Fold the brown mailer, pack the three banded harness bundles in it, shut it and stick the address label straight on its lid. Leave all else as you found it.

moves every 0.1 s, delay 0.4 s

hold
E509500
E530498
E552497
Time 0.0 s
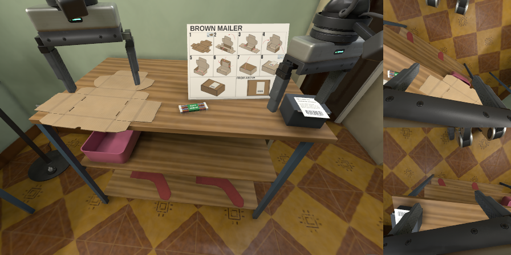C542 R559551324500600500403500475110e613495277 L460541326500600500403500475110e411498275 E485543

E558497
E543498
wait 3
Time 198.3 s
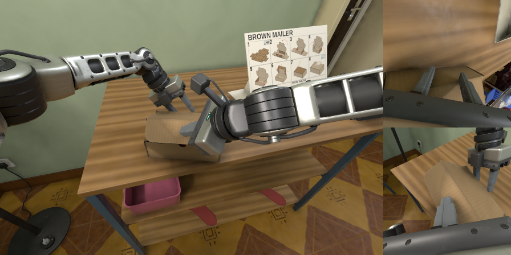C542 R498571326441564549539469587000e600519294 L498589369555584501583446488050e433531306 E500542

R501505506
R500509503
R500512501
R500514500
R500515500
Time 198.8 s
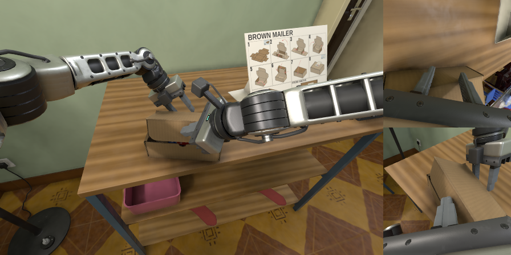C542 R498574330441564549539469587000e600521294 L498589369555584501583446488050e433531306 E500542

R500514500
R500509501
hold
hold
hold
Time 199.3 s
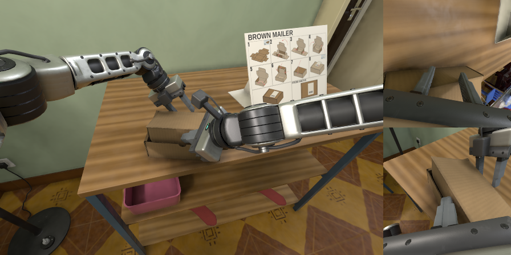C542 R498581329441564549539469587000e600526295 L498589369555584501583446488050e433531306 E500542

R499489491e499489500
R498477482
R497468487
R497468501
R497480517
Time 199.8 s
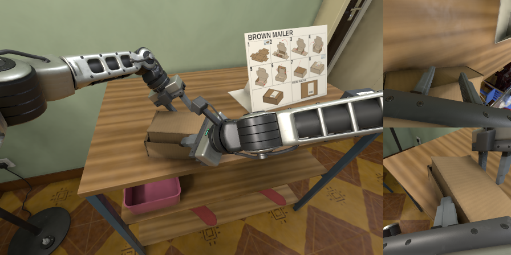C542 R498583328441564549539469587000e599528295 L498589369555584501583446488050e433531306 E500542

R498497526e497492501
R500511519
R500520507
R500525500
R500526497
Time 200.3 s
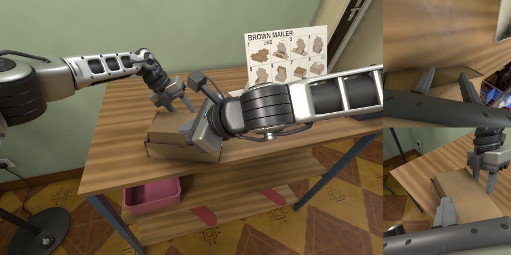C542 R497570328442564550539469586000e599519294 L498589368555584500583446488050e433531306 E500542

R500522499
R501517499
R501521498
R501525498e497508503
hold
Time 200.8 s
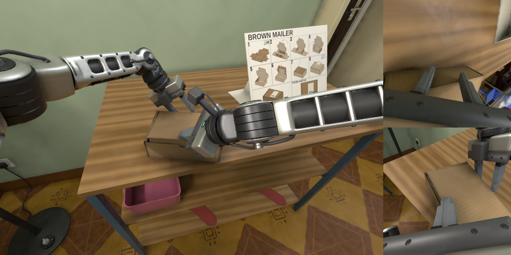C542 R496579331441564550539468586000e598526296 L498589368555584501583446488050e433531306 E500542

hold
hold
R502519500
R502512501494500496500
R502505501
